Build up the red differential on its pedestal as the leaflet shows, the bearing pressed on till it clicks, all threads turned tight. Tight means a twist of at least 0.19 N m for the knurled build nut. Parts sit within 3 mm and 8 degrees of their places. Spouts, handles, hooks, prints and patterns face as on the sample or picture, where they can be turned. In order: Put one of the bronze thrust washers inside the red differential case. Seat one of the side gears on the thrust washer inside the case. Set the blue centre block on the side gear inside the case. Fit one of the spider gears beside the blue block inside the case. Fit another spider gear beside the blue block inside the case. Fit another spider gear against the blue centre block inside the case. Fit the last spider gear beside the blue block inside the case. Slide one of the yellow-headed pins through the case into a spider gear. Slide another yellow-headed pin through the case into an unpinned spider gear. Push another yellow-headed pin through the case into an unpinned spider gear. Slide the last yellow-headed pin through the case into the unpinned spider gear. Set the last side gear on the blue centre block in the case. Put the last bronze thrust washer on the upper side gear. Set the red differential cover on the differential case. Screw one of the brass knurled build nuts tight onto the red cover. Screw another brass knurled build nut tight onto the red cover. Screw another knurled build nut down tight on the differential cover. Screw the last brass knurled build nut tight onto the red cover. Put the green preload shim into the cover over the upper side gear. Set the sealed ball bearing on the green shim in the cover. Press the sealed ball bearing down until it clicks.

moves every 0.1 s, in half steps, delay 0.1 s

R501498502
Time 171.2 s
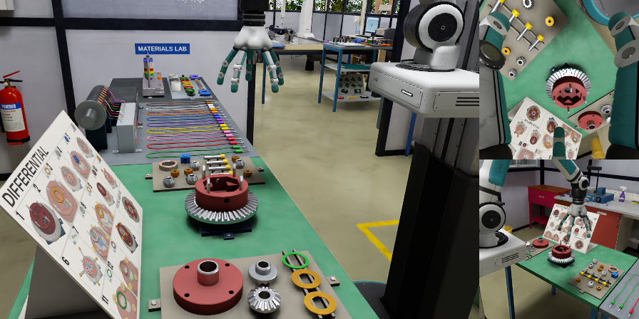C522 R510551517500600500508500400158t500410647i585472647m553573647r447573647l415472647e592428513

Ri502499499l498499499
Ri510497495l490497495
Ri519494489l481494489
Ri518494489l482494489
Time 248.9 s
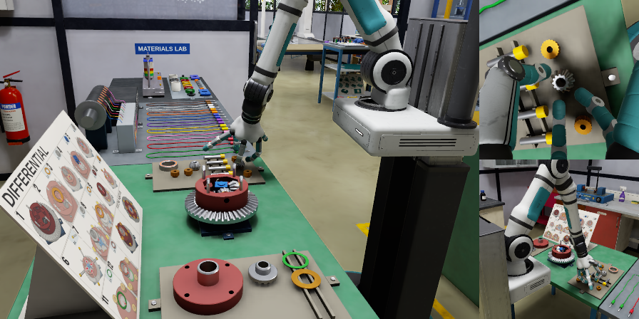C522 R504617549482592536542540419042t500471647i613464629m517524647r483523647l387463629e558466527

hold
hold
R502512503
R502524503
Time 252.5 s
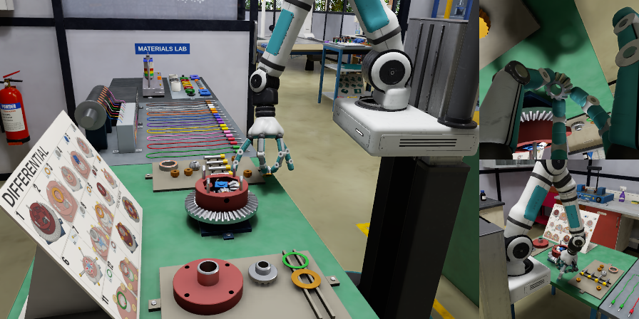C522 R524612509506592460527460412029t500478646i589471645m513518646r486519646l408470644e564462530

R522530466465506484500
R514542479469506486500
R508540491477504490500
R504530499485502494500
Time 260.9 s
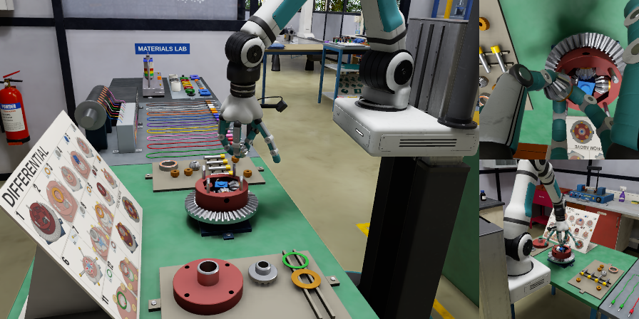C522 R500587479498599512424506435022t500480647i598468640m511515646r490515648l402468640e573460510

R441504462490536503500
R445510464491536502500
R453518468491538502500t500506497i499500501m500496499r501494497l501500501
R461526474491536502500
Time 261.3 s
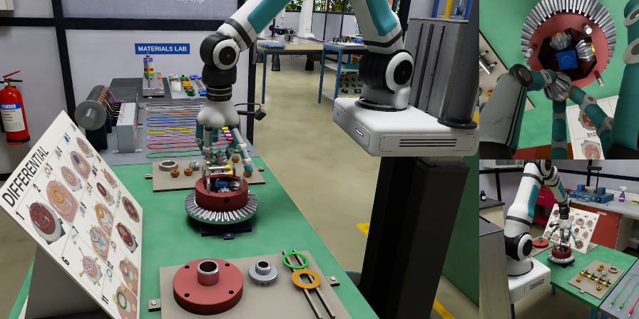C522 R488589471499600505409502459022t500480647i598468640m511515646r490515648l402468640e563466506

R475532484491530502500
R488532494493524500500
R497518500
R501504502498504501500
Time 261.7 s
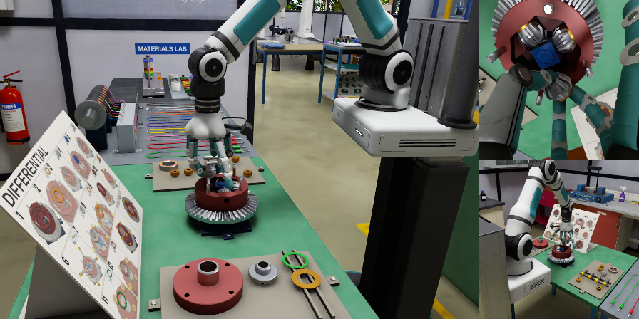C522 R483596467500600500402500478022t500481647i597468641m512515647r490515647l402468641e556471503

hold
hold
hold
hold
R502514503
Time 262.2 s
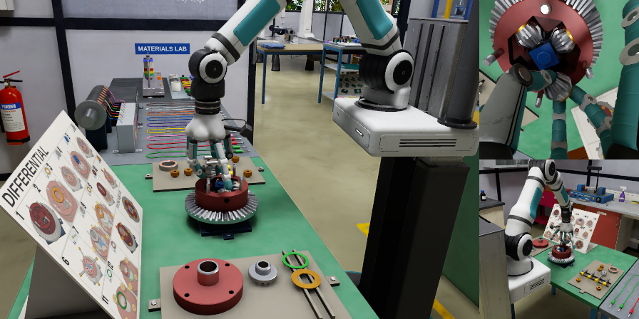C522 R483596467500600500402500479022t500481647i597468641m512515647r490515647l403468641e556471503

R504528502
R503530500499500498500
R501522502t500504498m499497498r500495498
Rt500501499m500499499r500498499
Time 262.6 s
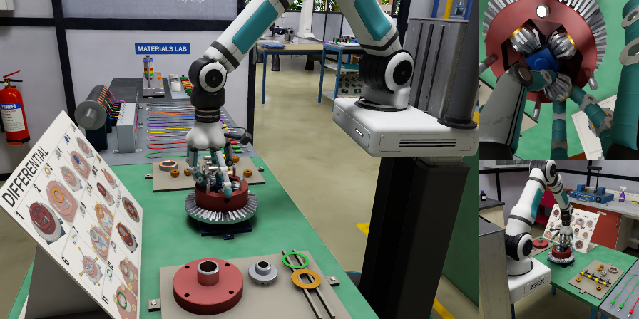C522 R483602467500600500402500479022t500481647i597468641m512515647r490515647l403468641e554473502

Rt500499500m500501500r500501500
Rm501501500
Rt500499500r499501500
Rt500499500m501501500r499501500
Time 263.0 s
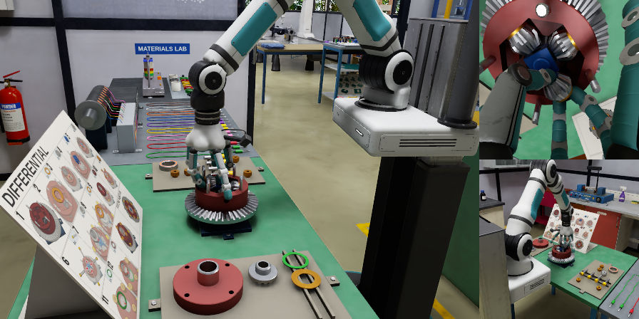C522 R483602467500600500402500479024t500479647i597468641m512516647r489516647l403468641e553474502

Rt500497500m502502500r497503500
Rt500494500i505498497m503504500r495506500l495498497
Rt500493500i510497493l490497493
Ri511497491l489496491
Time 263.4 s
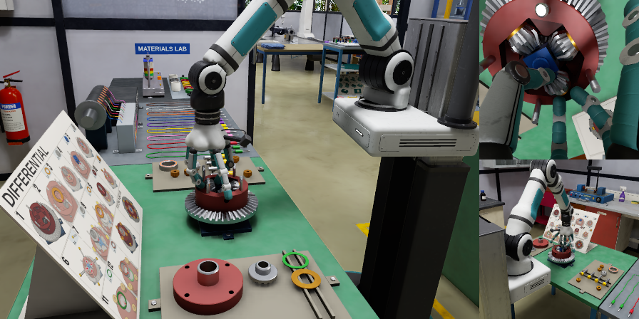C522 R483602467500600500402500479031t500477646i600467639m514519647r486519647l400467639e553474502

Rt500495501i509497492r499500500l491497492
R503498500t500495502i507498494r501499500l493498494
R503496500
R502492503i503499498
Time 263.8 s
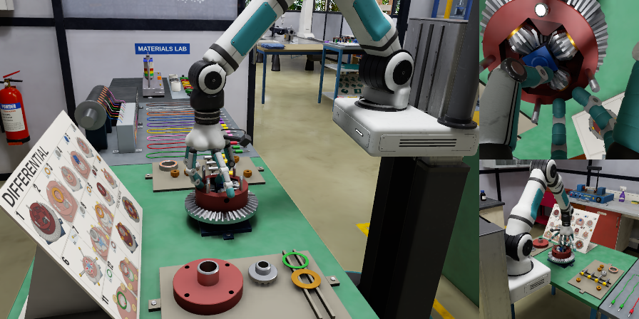C522 R483602467500600500402500479035t500475646i611464631m515520647r485521647l389464630e553474502

R502490503
R502492503
Rt500502500
Rt500504500
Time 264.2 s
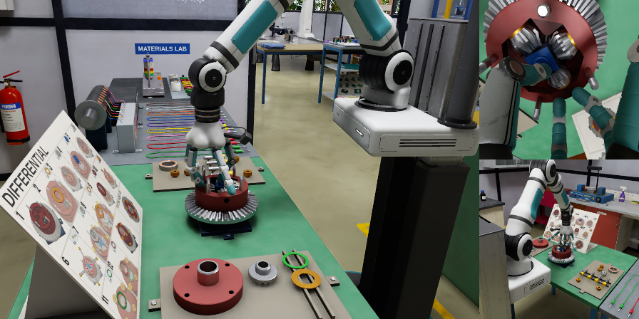C522 R483601467500600500402500479037t500471647i613463629m515520647r485520647l388463629e553473502

hold
R501494502
R501474502
R501452502t500499500r499501500
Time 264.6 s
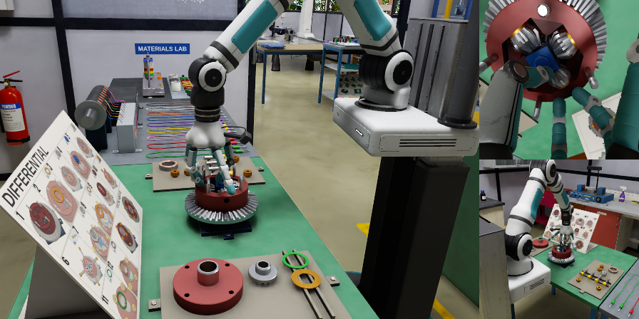C522 R483600467500600500402500479034t500475647i613463629m515520647r485520647l388463629e554473502

R500434507500500497500t500496500m502503500r498503500
R497432520501502492500
R488460554500504487500
R478496587501506484500
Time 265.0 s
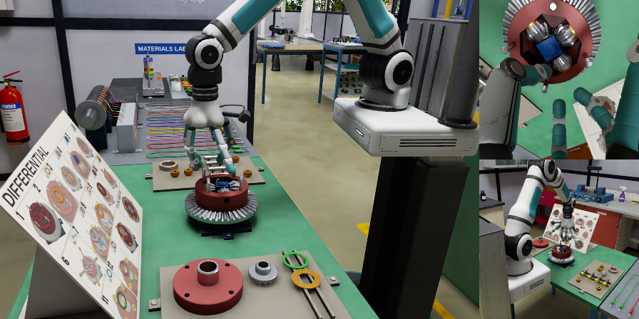C522 R482587470504600500402504480040t500472647i613463629m517523647r484523647l388463629e558469505

R475522604502506483500
R475530604502506486500
R478534601502506486500
R478534601502504486500
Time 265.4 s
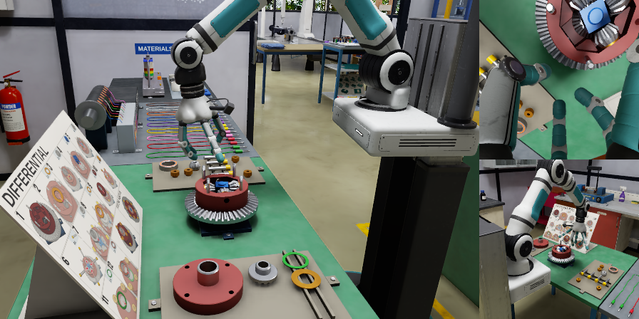C522 R477592491515599500402515484041t500471647i613463629m517523647r484523647l388463629e551473512

R477536602503504488500
R477536602503506488500
R477536600503506488500
R477536600503504488500
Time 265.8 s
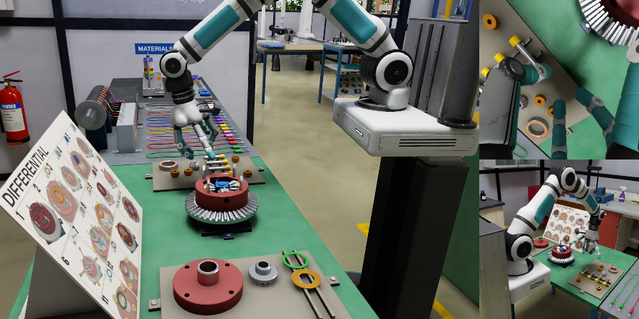C522 R472600512525597501404525488041t500471647i613463629m517523647r483523647l388463629e541480519

R477536600503504488500
R477538600502504489500
R479540596503504488500
R481542584503504488500
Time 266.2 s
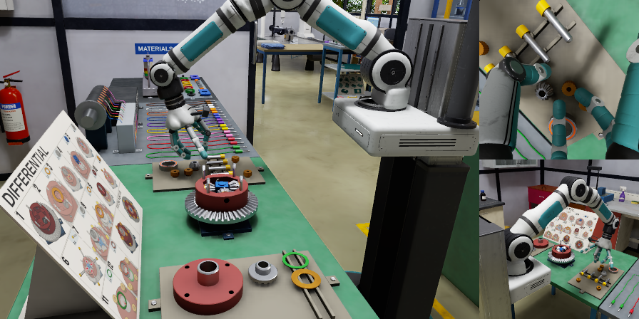C522 R467608533534594501406534492041t500471647i613463629m517523647r483523647l388463629e532491528

R488542557503504490500
R494536532502502493500
R498520511
R502506503
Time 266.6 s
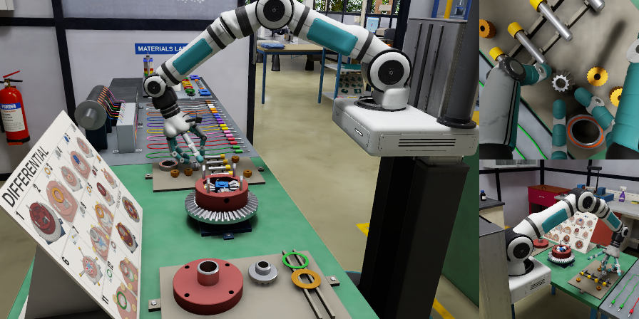C522 R465617544541591502409541494042t500471647i613463629m517523647r483523647l388463629e525504535

hold
hold
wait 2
R502498499
hold
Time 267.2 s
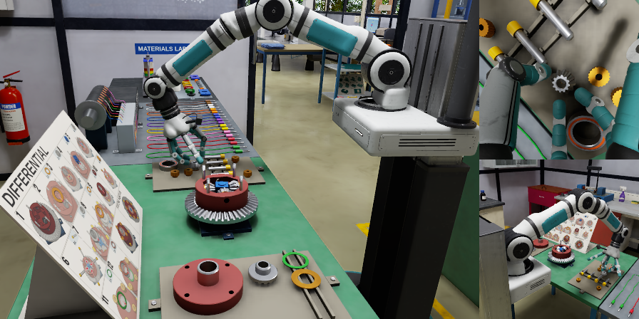C522 R465617544541591502409541494042t500471647i613463629m517523647r483523647l388463629e525504535

hold
hold
R500510500
R501524502
R503530500
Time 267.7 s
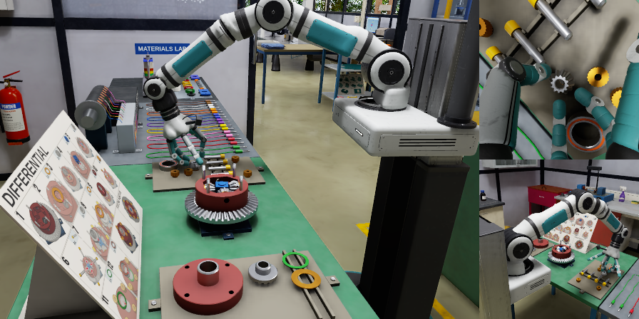C522 R465619544541591502409541494042t500471647i613463629m517523647r483523647l388463629e524505535

R503526500
R501514502501502502500
Rt500503500m499498500r501498500
R503500500t500507499m497497500r503496500
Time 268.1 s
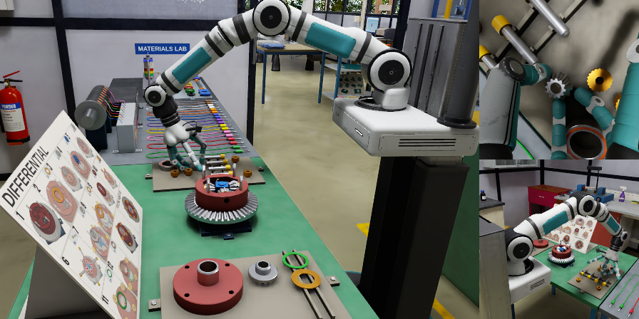C522 R465623544541591502409541495040t500471647i613463629m517522646r484522646l388463629e523508535

Rm497497500
Rt500506499m497497500r503496500
Rt500500499m497496500r500499500
Rm497496500
Rt500504498m499499499r502497498
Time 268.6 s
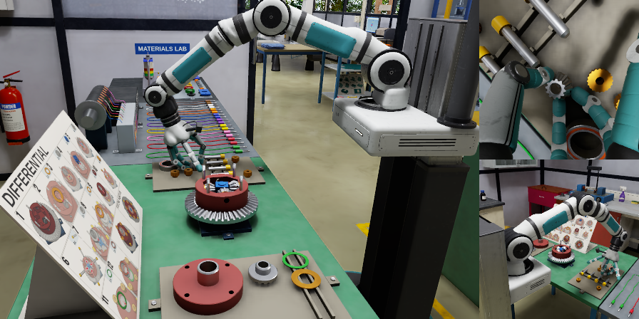C522 R465623544541591502409541495032t500475647i613463629m514519647r486519647l388463629e523508535

Rt500511496i498501502m497496497r505494497l504501503
Rt500513495i494502505m496495496r506493496l506502505
Ri493502506l506502505
Rt500510496i494502505r505492496l506502505
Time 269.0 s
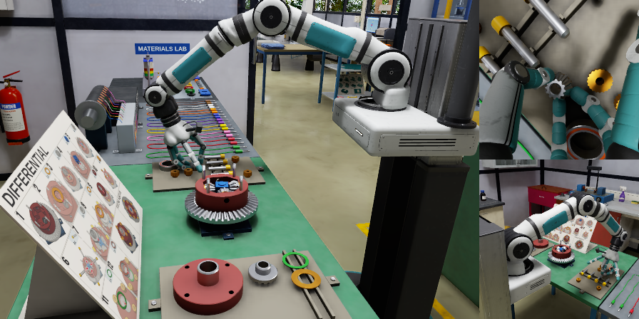C522 R465623544541591502409541495030t500477646i609465633m513518646r487519647l392465633e523508535

R501492502i494502505l506502505
R501482502i494502505l506502504
R503464500i494502504l506502504
R503444500502502503500i495502503l506502504
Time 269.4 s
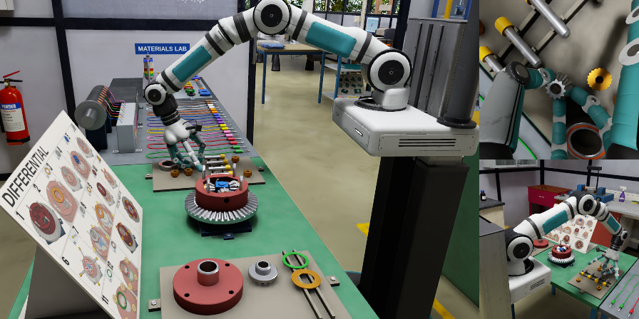C522 R465621544541591502409541495030t500478647i602467638m513518646r487519647l399467638e523507535

R503418500509508508500t500510495m495493496l507502504
R503398498514514512500t500511495i495501503m494492496r506490495l507502504
R513392488518516514500t500512494i494502503m494491495r507489494l507502504
R525398474519518516500t500513493m493491495l506502503
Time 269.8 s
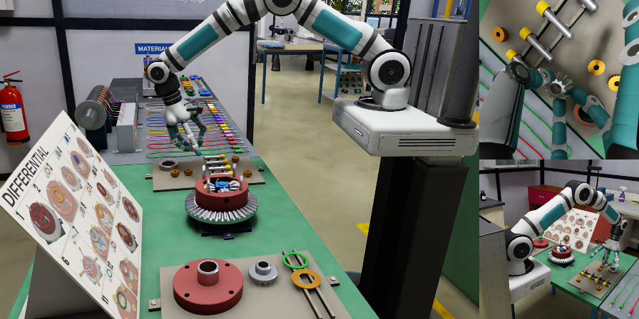C522 R465603543535594506406534505029t500478647i597469642m513518646r487519647l406469643e530495533

R545418454520522517500i496501502
R561438434522522519500i496501502r507488494l502501501
R571456424519520518500
R574466419516520518500
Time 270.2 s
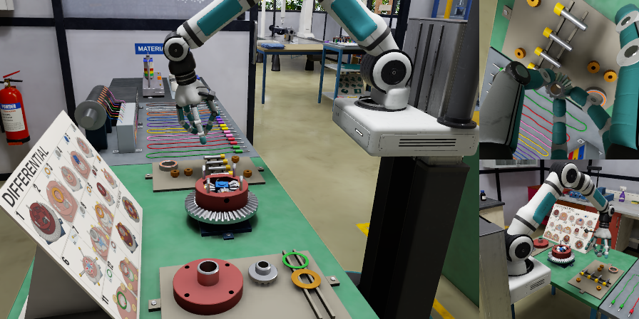C522 R475588532523596517405519523029t500478646i591470644m513518646r487519647l411471645e545476526

R576476418516520518500
R576480418513520518500
R574484422512518516500
R569486428512516516500
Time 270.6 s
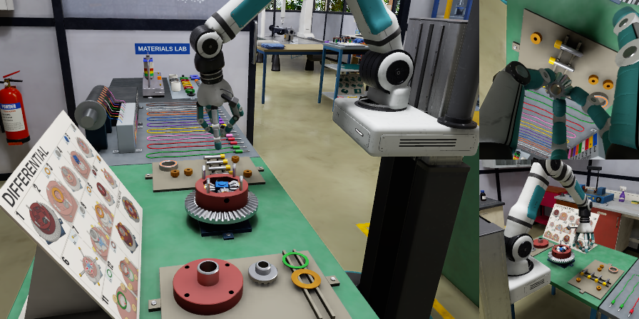C522 R490583515513596525408503538029t500478646i589471645m513518646r487519647l411471645e561464518

R562490433509514516500
R559494438508514514500
R557496440507514512500
R559496438508514514500
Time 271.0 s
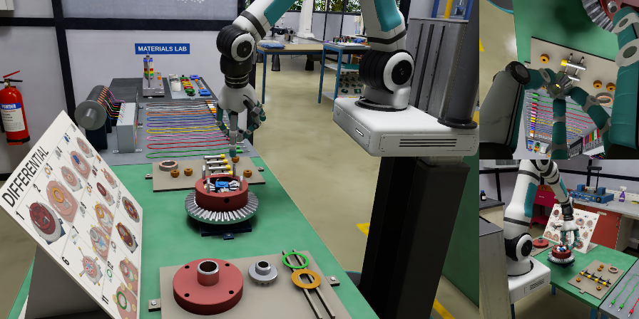C522 R503582500505595531412489547029t500478646i589471645m513518646r487519647l411471645e572460514

R566498431508514517500
R574500422510516520500
R578506417511518522500
R576512418510520523500
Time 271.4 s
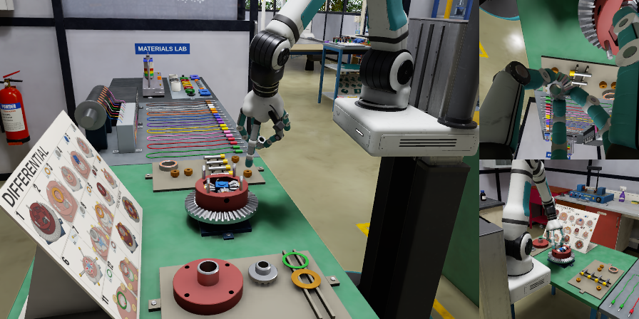C522 R517582485496592538421474555029t500478646i589471645m513518646r487519647l411471645e580458509

R574524422509522526500
R572534426510522527500
R565554434509522528500
R552574446507520530500
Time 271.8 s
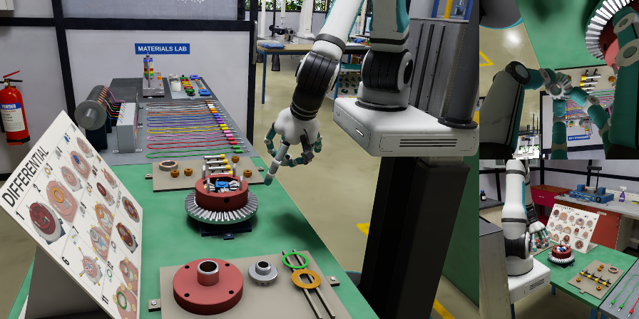C522 R532588468485587547437455563029t500478646i589471645m513518646r487519647l411471645e583460498

R532594469506518528500
R513604488505516524500
R504602499504514522500
R501592502503512520500
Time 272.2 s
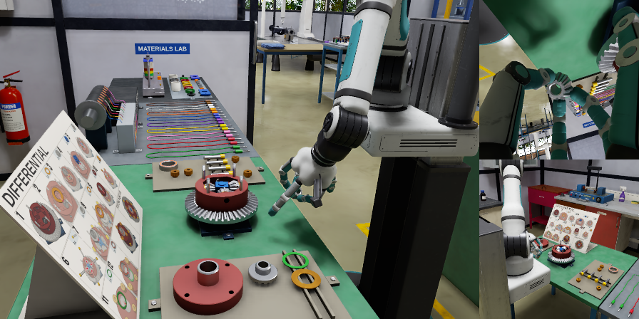C522 R537608462475580555455441567029t500478646i589471645m513518646r487519647l411471645e579471479

R501568502501508514500
R501544502499504508500t500512494r506488493
R501526502498502504500
R501518502t500509496m495494496r505491495
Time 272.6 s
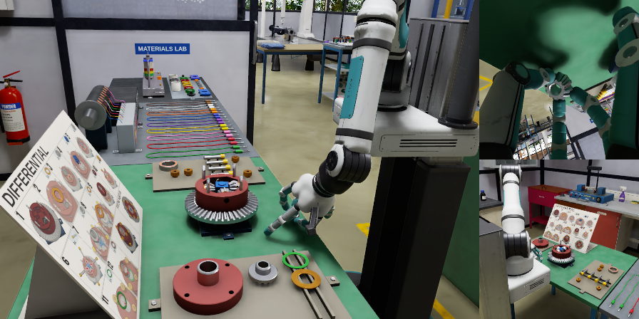C522 R537622462471577557465436568029t500478646i589471645m513518646r486519647l411471645e576482468

R501508502500500500500t500503499m498498499r502497499
Rt500500499m501500500r500501500
Rt500500499m501501500
Rt500500499m501501500r500501500
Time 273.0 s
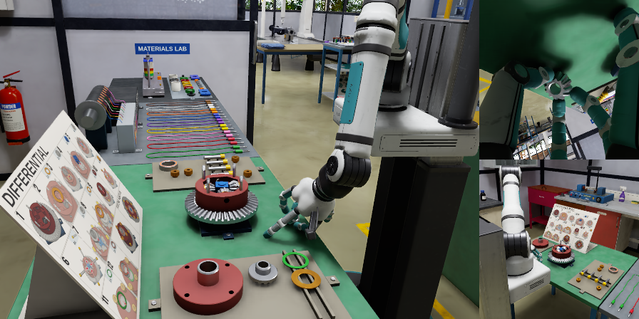C522 R537624462470577557465436568031t500476647i590472645m514518646r486519647l411471645e575484466

Rm501501500r499501500
Rt500498500m502503500r498503500
Rt500493500i505497497m503505500r496505500l492497496
R501500502t500494500i512494493r497504500l485495491
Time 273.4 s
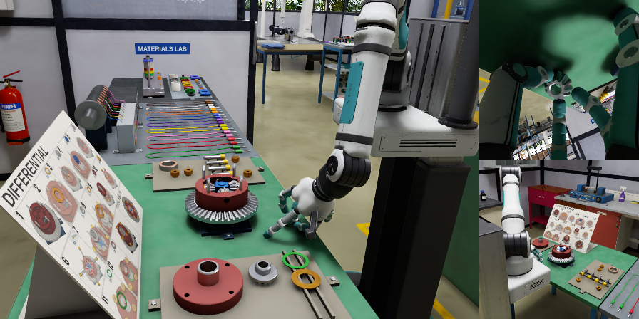C522 R537624462470577557465436568035t500475646i590472645m515520646r485521647l411471645e575484466

Ri516493490m502503500l482494488
Rt500496501i515495489
Ri511497492l490497492
Rt500495502i508498493l494498495
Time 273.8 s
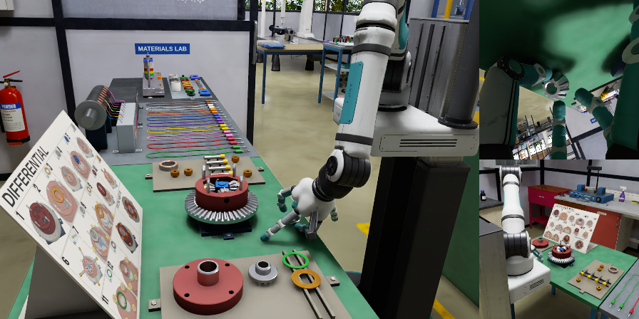C522 R537624462471577557465436568043t500472645i606465635m517524646r482525647l393465634e575484466

Rt500494502l496499496
R503498500
R503498498t500493502l498500499
R505498496
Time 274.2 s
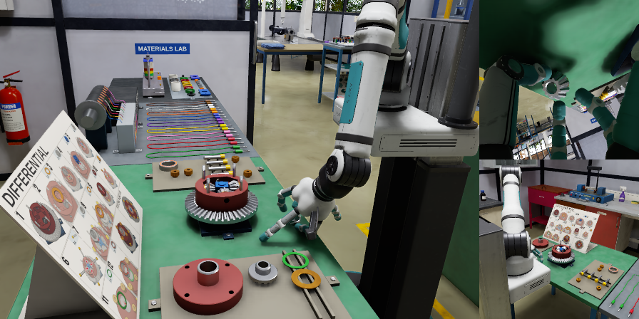C522 R538623462471577557465436568043t500471646i612463629m517524646r482525647l388464630e575484466

R505500494t500494502l499500500
R507498492t500494503
R505496494493500498500
R502494496485500494500t500494503
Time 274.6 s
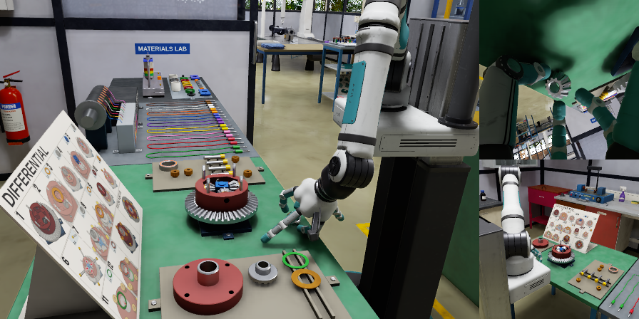C522 R539623460471577557465436568044t500470646i612463629m517524646r482525647l387464629e576484466

R500492503475500486500t500494502
R499488508466500481500t500500501m499499500r501499499
R495482514460500480500t500503499
R495480516457500480500t500506498r501498500
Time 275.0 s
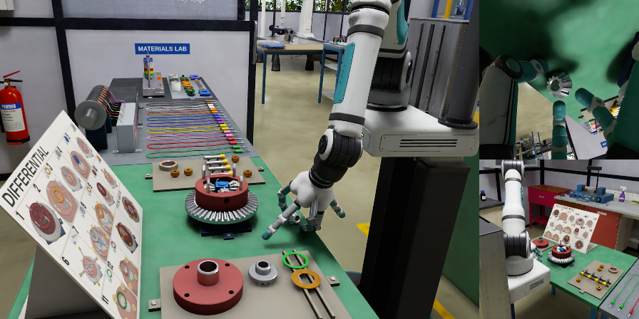C522 R539622460480589540459455579046t500466648i612463629m517524646r483524647l388464630e575477474

R495484516459500478500t500506498r501499500
R495488514463500480500t500508497i498501502m498496499r503496499l501500501
R495492514466500481500t500501500i501500500m501500500r500499500l500499499
R495494514467500482500t500504499i499500501m498497499r502497499l501500500
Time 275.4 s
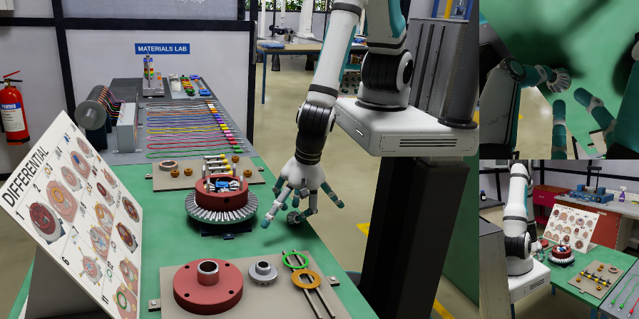C522 R538619462494599512455486588037t500475646i612464630m516522646r484522646l388464630e573467489

R494496512469500486500t500498501i501500499m500500501r500501501l498499498
R496500511472500486500l498499498
R496500511474500485500i503499497
R497500512474500485500l498500498
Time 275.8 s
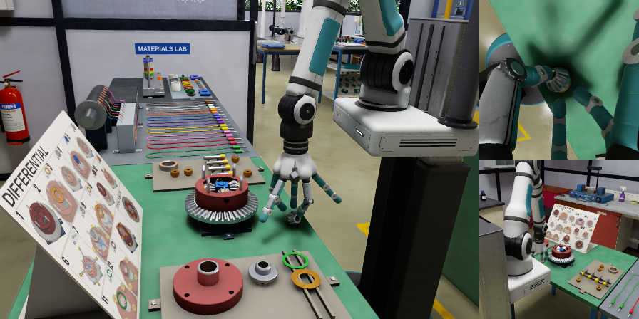C522 R537619464505599491455511589038t500474646i610464632m516522647r484522647l389464631e569465497

R497500512471500484500
R497500512469498486500l499500499
R496500508476498491500
hold
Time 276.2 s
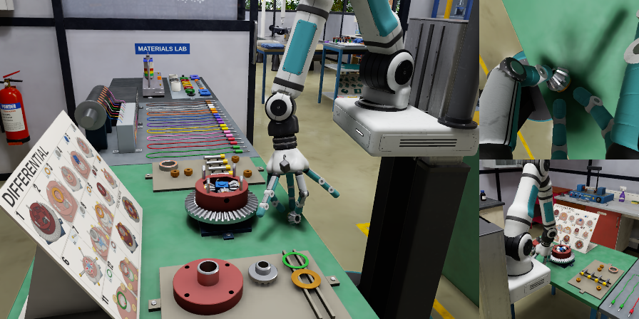C522 R536619465515594471457533584038t500473646i612464630m516522647r484522647l387464629e563467503

hold
R503498500500500500500
hold
hold
hold
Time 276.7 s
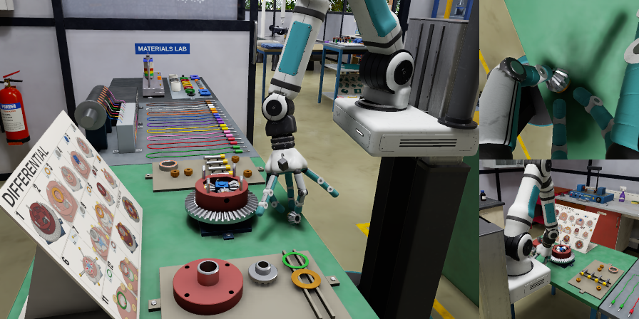C522 R536619465516593468457536583038t500473646i612464630m516522647r484522647l387464629e561467504

R502498503
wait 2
R503510500500490500500
R504522499500482500500
R506528495500486500500
R508526494
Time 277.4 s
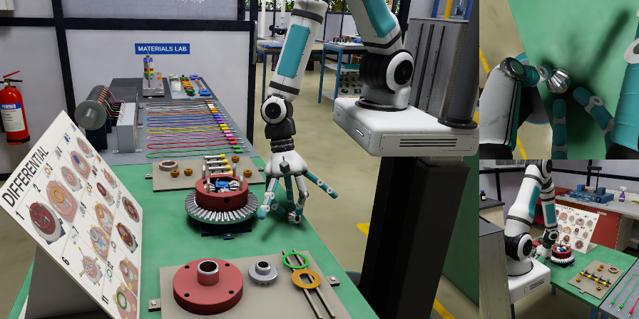C522 R536622465518593469452536580038t500473646i612464630m516522647r484522647l387464629e559469503

R506516498
R503504500
hold
Rt500501500i501500499m499498500r501498500
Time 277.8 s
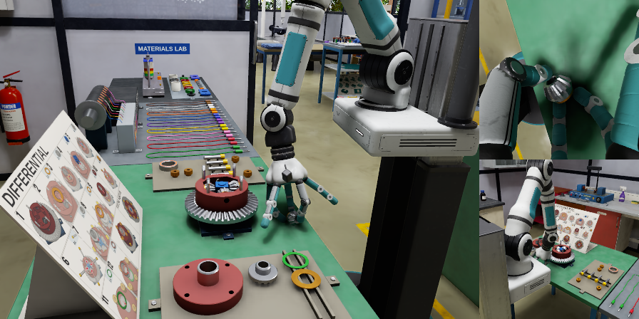C522 R537625464519593470450535579038t500473646i612464630m516521647r484522647l387464629e557471501

Rt500505500m497496500r503496500
Rr503496500
Rt500505500m496496500r503495500
Rt500505500i502499498m496496500r503495500
Rt500505500m496495500r503495500
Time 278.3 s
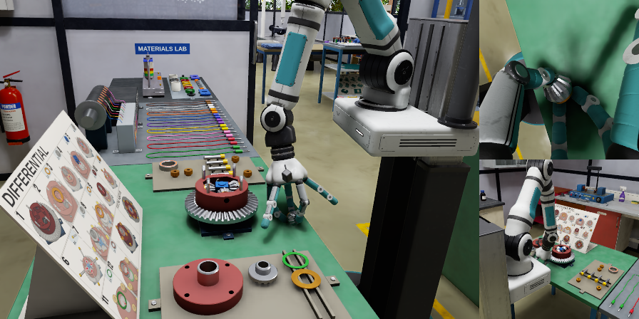C522 R537625464519593470450535579028t500478646i611464631m513518647r487518647l387464629e557471501

Rt500503500m497495499r504495499
Rt500502498m499497498r502498498
Rt500505497i498501502m498496497r503497497l504501504
Ri496501504r502497498l506502505
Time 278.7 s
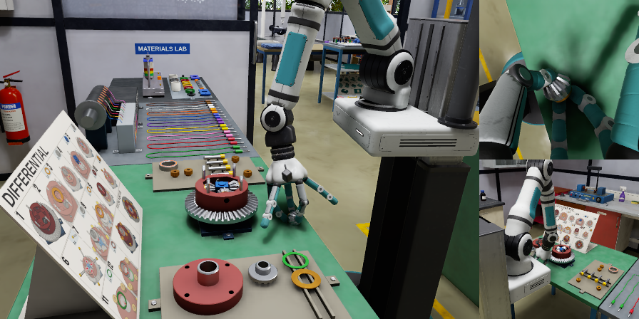C522 R537625464519593470450536579022t500480647i612464630m511515648r489515647l387464629e557471501

Rt500506498i494502505m497496498r502496498l506502505
Rl506502505
R501496502i496501503l506502505
R501490502i495502504m498495498l506502505
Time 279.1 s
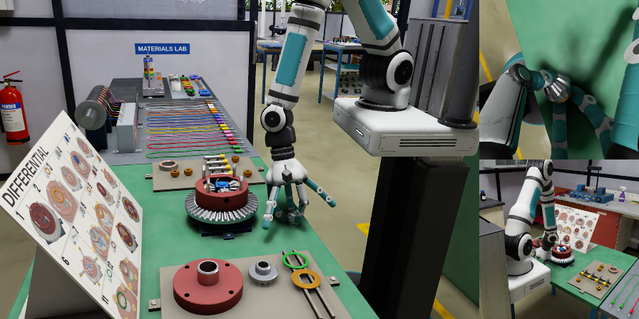C522 R537625464519593470450535579022t500481647i606465635m511516647r489515647l394466635e557471501

R501482502i495502504r502495498l504501503
R502466503l501500500
R500450503503502500500
R485432506508506501500l500500499
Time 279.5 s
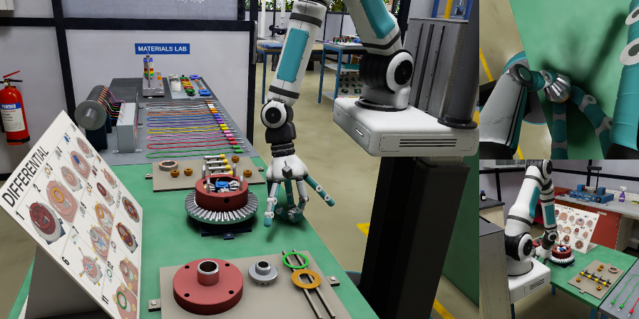C522 R537622464519593470450536579022t500481647i602467639m511516647r489515647l399467639e559469502

R468422511511510502500l503501502
R446424515512512503500
R430432520514512505500
R421440522514512505500
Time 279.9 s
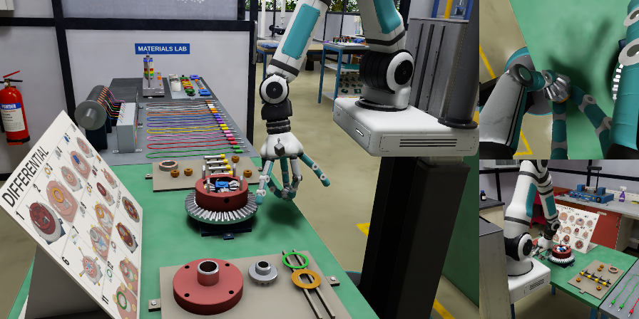C522 R530607466516596475455529584022t500481647i601468639m511516647r489515647l401468640e570462508

R420442523514512505500
R418444524514512505500
R416448525512514506500
R415456526513514508500
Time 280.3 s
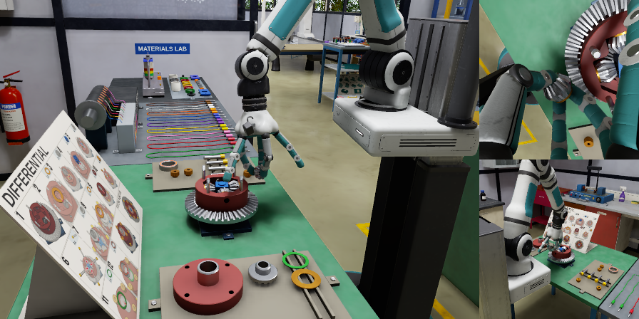C522 R513595471511598484462519590022t500481647i601468639m511516647r489515647l402468641e571461511

R415466524515516506500
R424496522516518508500
R439524518517518510500
R466538511512512509500
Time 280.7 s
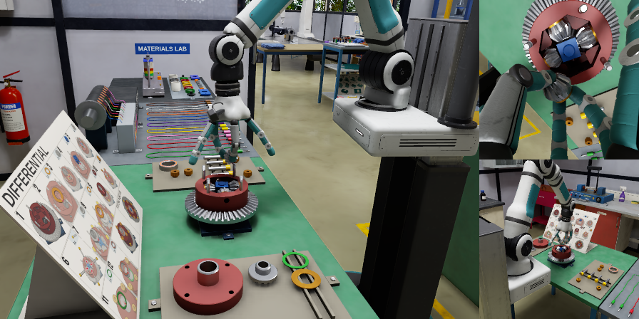C522 R494589476505600493473508596022t500481647i601468639m511516647r489515647l402468641e565463511

R490536503506506505500
R501522502502504503500r501495498
hold
hold
